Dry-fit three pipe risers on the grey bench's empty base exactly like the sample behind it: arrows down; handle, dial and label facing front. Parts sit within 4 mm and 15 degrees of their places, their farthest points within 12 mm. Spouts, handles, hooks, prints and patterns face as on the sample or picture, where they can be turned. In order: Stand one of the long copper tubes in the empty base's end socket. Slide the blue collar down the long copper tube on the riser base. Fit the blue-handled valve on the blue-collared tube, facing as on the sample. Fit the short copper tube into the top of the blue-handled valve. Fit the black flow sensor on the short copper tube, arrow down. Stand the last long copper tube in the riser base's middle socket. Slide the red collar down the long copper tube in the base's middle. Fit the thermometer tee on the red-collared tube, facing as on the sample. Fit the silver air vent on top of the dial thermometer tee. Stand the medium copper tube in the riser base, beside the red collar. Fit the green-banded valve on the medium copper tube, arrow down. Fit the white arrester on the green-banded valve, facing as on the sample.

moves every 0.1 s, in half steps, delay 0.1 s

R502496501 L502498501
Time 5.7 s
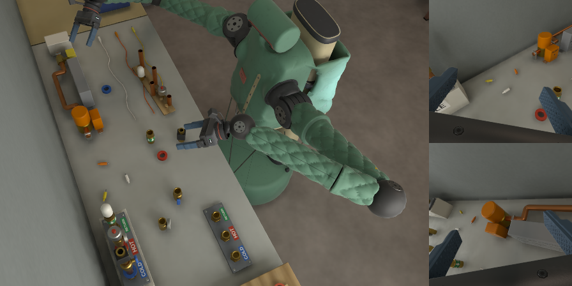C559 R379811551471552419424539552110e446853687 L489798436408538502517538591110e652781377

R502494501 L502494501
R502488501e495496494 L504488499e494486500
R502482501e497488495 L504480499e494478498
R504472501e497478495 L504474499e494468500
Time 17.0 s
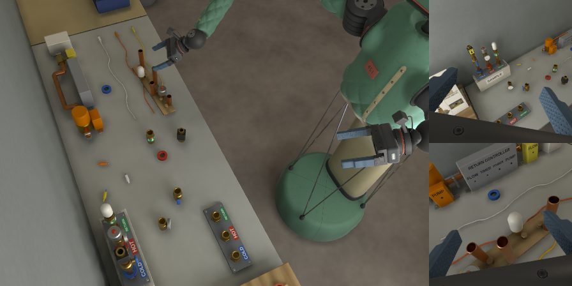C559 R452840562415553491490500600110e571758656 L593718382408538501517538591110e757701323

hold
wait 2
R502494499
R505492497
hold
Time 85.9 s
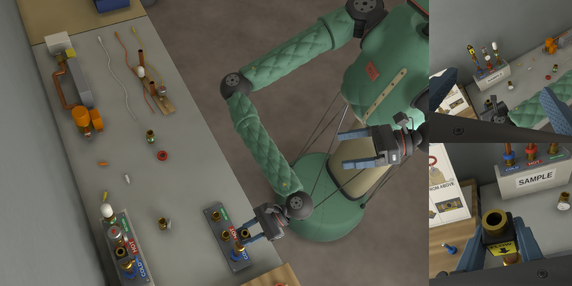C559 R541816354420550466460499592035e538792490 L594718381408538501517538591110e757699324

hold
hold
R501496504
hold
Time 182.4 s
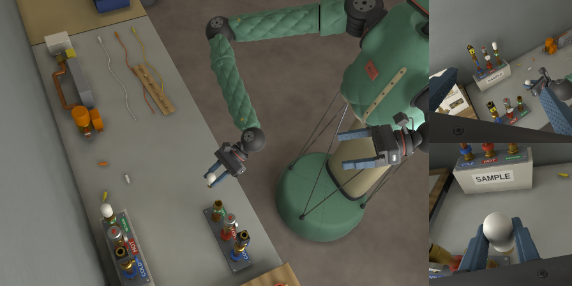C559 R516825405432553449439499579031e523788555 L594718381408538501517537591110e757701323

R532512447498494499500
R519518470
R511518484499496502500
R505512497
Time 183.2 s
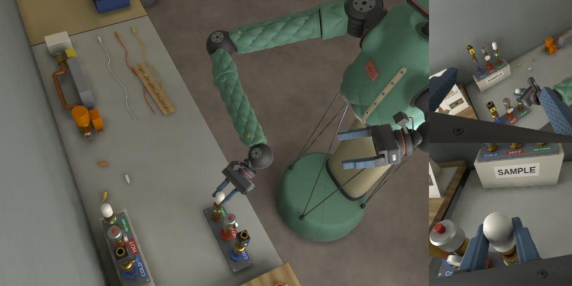C559 R523830391435552445435500576031e525791543 L594718381408538501517538591110e757700324

hold
R498498506
R498498508
R500496506
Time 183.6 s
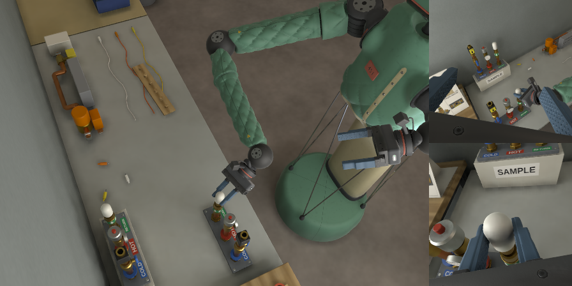C559 R522830391435552445435499576031e525791543 L594718381408538502517537591110e757700324

hold
hold
R501498502501502498500
R501500502
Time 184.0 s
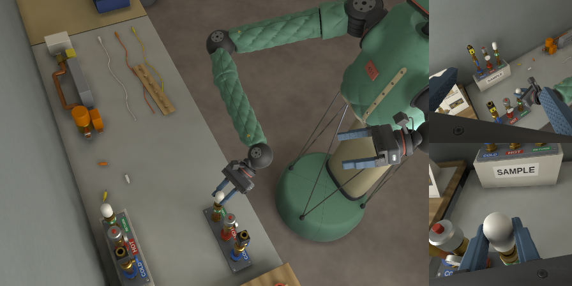C559 R522830392435553445435500576031e525791543 L594718381408538502517538591110e757700324

R501506502
R501510502
R501516504
R501520504
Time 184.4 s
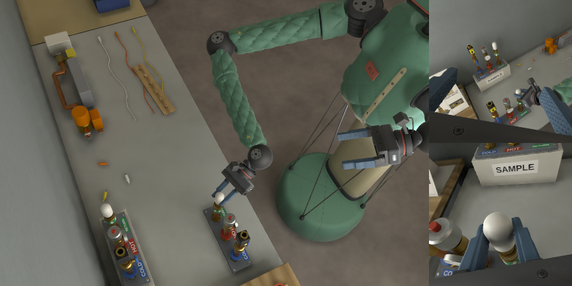C559 R523832392435553445435500576031e525792543 L594718381408538502517537591110e757700324

R501526504
R501526502
R499528502
R499524502
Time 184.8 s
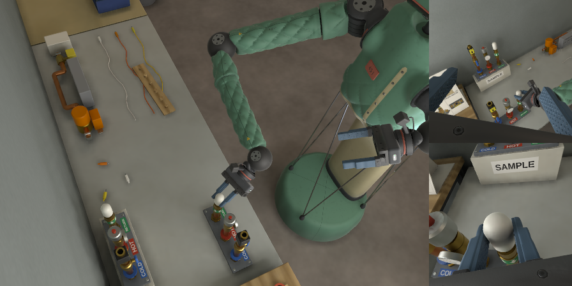C559 R523835392435552445435500576031e526794543 L594718381408538502517538591110e757700323

hold
R501516504
hold
hold
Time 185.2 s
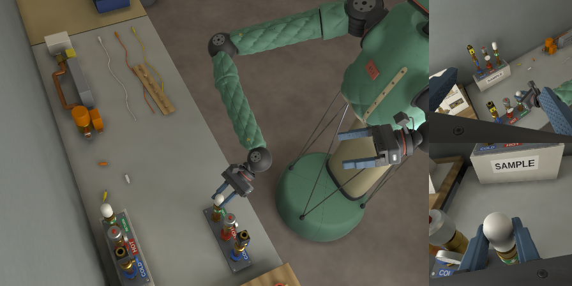C559 R523836392435552445435500576031e526795543 L594718381408538502517538591110e757700323

R499506502
R499498502
R499496502
hold
hold
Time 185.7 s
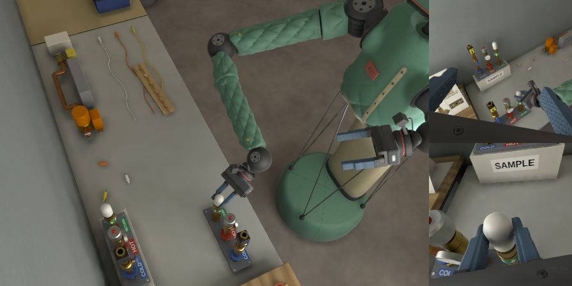C559 R522836391435553445435500576031e526795543 L593718381408538502517537591110e757700324

R503496505500500500517
hold
hold
hold
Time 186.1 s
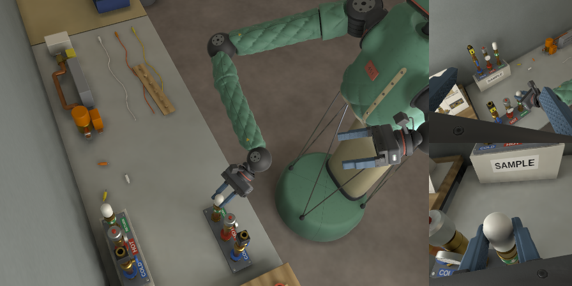C559 R522836392435553445435500576034e526795543 L594718381408538501517538591110e757700324

hold
hold
R505488506
R511478512
R520464518
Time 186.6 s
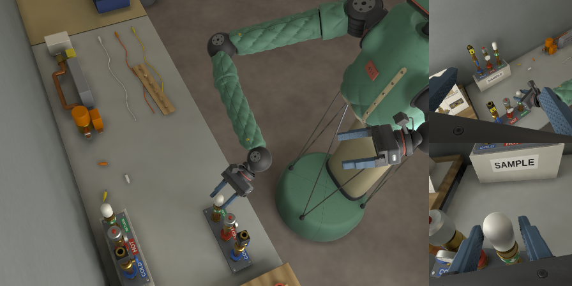C559 R523836392435553445435500576048e526795543 L594718381408538502517538591110e757700324

R528454525
R538442534
R548438541
R555438547
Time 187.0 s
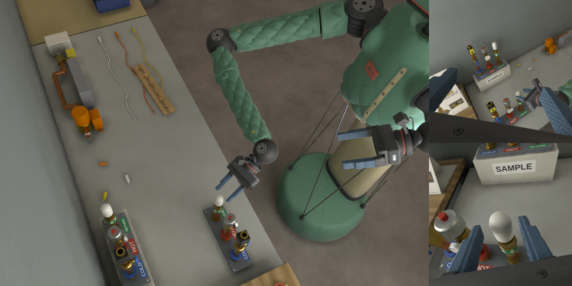C559 R529825398435553445435500576048e524790548 L594718381408538502517538591110e757700324

R555440547e492476514
R548448543e493476510
R540458535
R530470527
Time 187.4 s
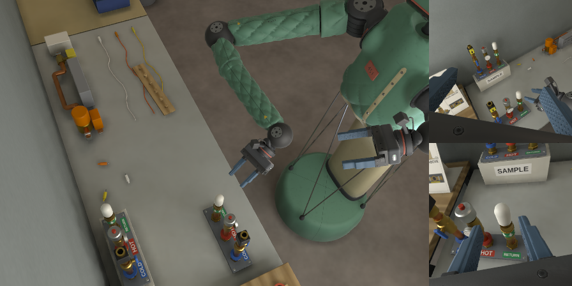C559 R539815406435553445435500576048e523786550 L594718381408538502517538591110e757701324

R520480518
R511488512
hold
hold
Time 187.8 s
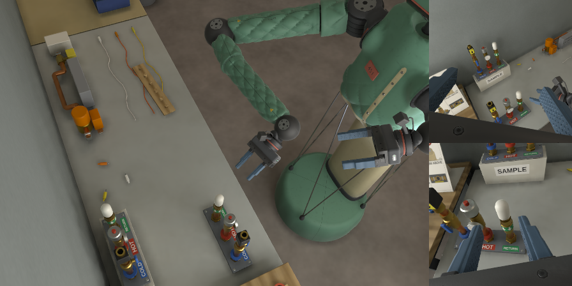C559 R543811409435553445435500576048e522784552 L594718381408538502517537591110e757701324

hold
hold
hold
hold
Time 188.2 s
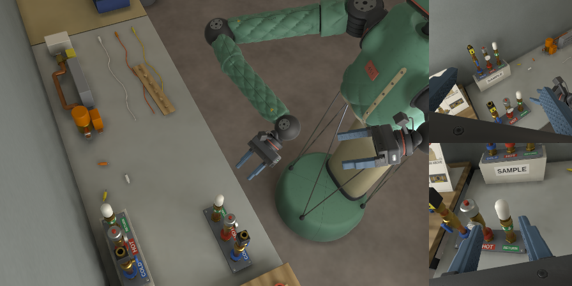C559 R543811409435553445435500576048e522784552 L594718381408538502517537591110e757701324

hold
hold
hold
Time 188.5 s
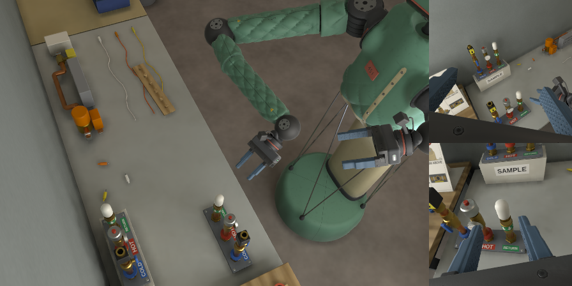C559 R543811409435553445435500576048e522784552 L594718381408538502517538591110e757701324

hold
hold
R501496502
done
